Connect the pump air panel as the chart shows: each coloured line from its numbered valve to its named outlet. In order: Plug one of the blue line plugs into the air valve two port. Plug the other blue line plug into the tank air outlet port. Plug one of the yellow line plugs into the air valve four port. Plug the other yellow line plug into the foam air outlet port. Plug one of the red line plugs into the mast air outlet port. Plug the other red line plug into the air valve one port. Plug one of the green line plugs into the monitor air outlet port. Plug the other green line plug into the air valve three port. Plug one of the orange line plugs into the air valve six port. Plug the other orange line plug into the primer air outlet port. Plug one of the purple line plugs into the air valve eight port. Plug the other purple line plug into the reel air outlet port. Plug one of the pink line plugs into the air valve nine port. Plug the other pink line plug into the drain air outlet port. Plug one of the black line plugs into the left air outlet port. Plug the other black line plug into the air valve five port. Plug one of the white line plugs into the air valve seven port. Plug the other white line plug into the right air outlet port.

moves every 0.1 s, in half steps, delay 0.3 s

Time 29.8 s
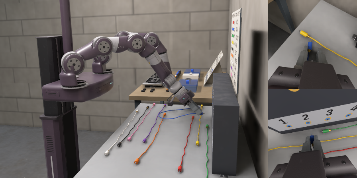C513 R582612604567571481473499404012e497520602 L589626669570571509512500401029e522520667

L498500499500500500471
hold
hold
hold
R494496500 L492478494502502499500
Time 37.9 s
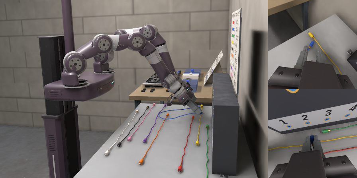C513 R581612603568571481474500404012e498518603 L584612667561571535549500413029e519509656

R486498471 L489500472 B500515500
R489496472 L489498472 B501515500
R491498473 L489496472 B501514500
R491500475 L492498477 B501512500
R491498480 L493498481 B501510500
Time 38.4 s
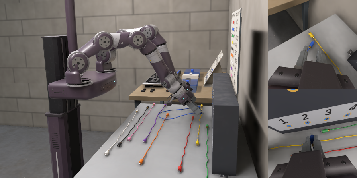C513 R581612603568571481474500404012e500516606 L584612667561571535549500413029e520509658

R490498484 L492498484 B500508500
R493498487 L493498487 B500506500
hold
R497498497 L497498497
hold
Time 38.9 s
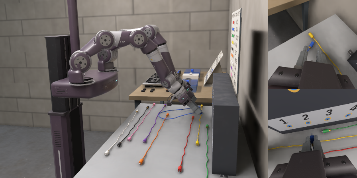C513 R581612604568571481474500404012e501515609 L584612667561571535549500413029e520509660

hold
hold
hold
L503506503500514500500
L510514506500528500500
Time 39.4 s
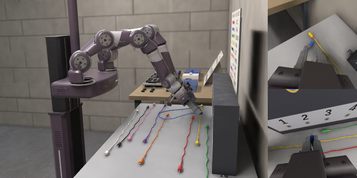C513 R581612603568571481474500404012e501515609 L584612667561571535549500413029e520509660

L510520508500534500500
L510518508499536498500
L510518508499536498500
L508520506500534500500
L507528504500522500500
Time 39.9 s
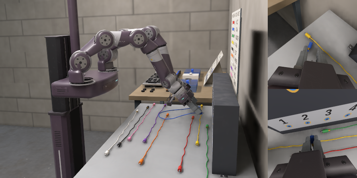C513 R581612603568571481474500404012e501515609 L587616668567571523531500405029e522510664

L507532502
L502528499
L499518498
L498508499
hold
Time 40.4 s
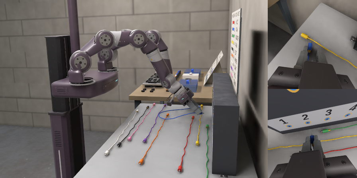C513 R581612603568571481474500404012e501515609 L589623670570571509512500401029e525517671

hold
hold
L498500499
hold
L498500501
hold
